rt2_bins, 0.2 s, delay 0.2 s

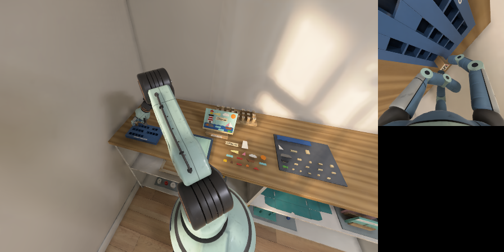R 531 -425 51, 55 12 -83, 82 11 56, 35, tips 0 28 102, 21 12 147, -21 12 147. Base. Head -73 46. Camera -8 133 728, 20 -67 -72, -96 -28 0

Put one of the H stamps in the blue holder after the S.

0 120 128 151 131 129 121 191 128 128 128 128 128 128 128 128 128 128 128 128 128 128
